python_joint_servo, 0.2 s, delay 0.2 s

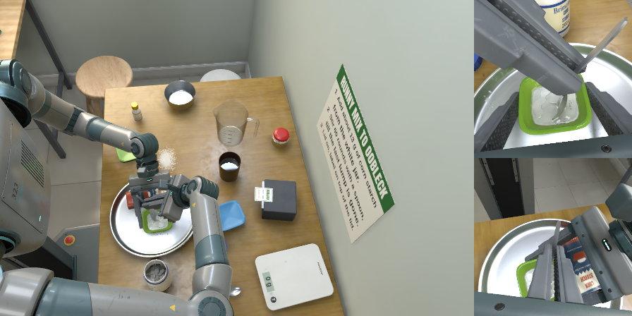R joints 74 20 -102 104 -64 66 -82, 348 46 128, -64 28 -72, 41 91 -1, 5. L joints 1 26 -30 125 -122 77 134, 363 22 30, 1 -73 -69, -100 -1 0, 95. Torso joints 748. Base. Camera 470 -450 1237, 14 48 -87, 98 -19 6
right.servo_j([1.300, 0.343, -1.772, 1.818, -1.113, 1.154, -1.438])
right.gripper.move(0.005)
left.servo_j([0.013, 0.456, -0.520, 2.178, -2.126, 1.348, 2.339])
left.gripper.move(0.095)
torso.move(0.748)
base.move(0.000, 0.000, 0.000)

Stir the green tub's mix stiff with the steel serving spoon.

right.servo_j([1.299, 0.392, -1.776, 1.873, -1.130, 1.147, -1.431])
right.gripper.move(0.000)
left.servo_j([0.013, 0.457, -0.520, 2.178, -2.126, 1.349, 2.340])
left.gripper.move(0.092)
